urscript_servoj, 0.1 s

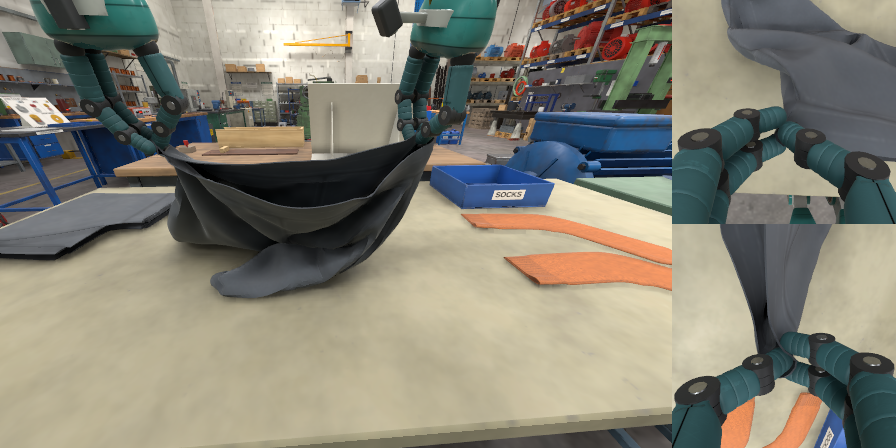R joints 92 54 -67 99 83 -88 48, 521 -140 229, 25 1 -97, 93 26 24, 0, tips 0 -2 141, 12 6 144, -12 6 144. L joints 89 60 -65 100 -95 89 -31, 516 188 231, 22 0 -97, 0 -100 -1, 0, tips 0 4 144, 12 -7 146, -12 -5 147. Torso joints 484. Base. Head -4 27. Camera 200 -6 269, 89 -6 -45, -7 -100 0
servoj([1.6009, 0.9502, -1.1687, 1.7201, 1.4571, -1.5327, 0.8457]) # right
rq_move(255) # right
set_thumb([0.000, -0.002, 0.141]) # right
set_index([0.012, 0.006, 0.144]) # right
set_middle([-0.012, 0.006, 0.144]) # right
servoj([1.5524, 1.0547, -1.1299, 1.7494, -1.6585, 1.5557, -0.5467]) # left
rq_move(255) # left
set_thumb([0.000, 0.004, 0.144]) # left
set_index([0.012, -0.007, 0.146]) # left
set_middle([-0.012, -0.005, 0.147]) # left
set_torso([0.484])
set_base([0.000, 0.000, 0.0000])
set_head([-0.0698, 0.4711])

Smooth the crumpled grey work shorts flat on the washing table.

servoj([1.6418, 0.9528, -1.1448, 1.6941, 1.4649, -1.5569, 0.8272]) # right
set_thumb([0.000, 0.016, 0.129]) # right
set_index([0.012, -0.011, 0.135]) # right
set_middle([-0.012, -0.012, 0.135]) # right
servoj([1.5944, 1.0575, -1.1089, 1.7198, -1.6485, 1.5771, -0.5678]) # left
set_thumb([0.000, -0.023, 0.125]) # left
set_index([0.012, 0.016, 0.133]) # left
set_middle([-0.012, 0.019, 0.132]) # left
set_base([0.000, 0.000, -0.0001])
